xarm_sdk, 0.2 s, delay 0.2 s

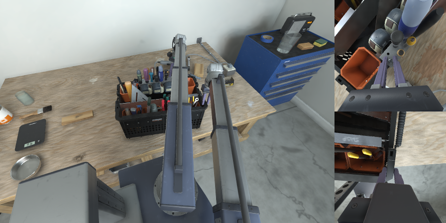R 415 588 240, 0 0 -100, 99 -17 0, 21. L 301 880 256, -30 -22 -93, -58 81 0, 15. Camera -15 75 934, 21 59 -78, 94 -33 0
right.set_servo_cartesian([415.3, 587.8, 239.7, 179.8, 0.2, 80.1])
right.set_gripper_position(223)
left.set_servo_cartesian([301.2, 880.3, 256.0, -179.7, -21.8, -144.7])
left.set_gripper_position(162)

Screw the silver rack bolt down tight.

right.set_servo_cartesian([415.0, 587.7, 239.7, 179.7, 0.2, 80.1])
right.set_gripper_position(191)
left.set_servo_cartesian([301.5, 881.2, 256.4, -179.8, -21.9, -150.6])
left.set_gripper_position(130)
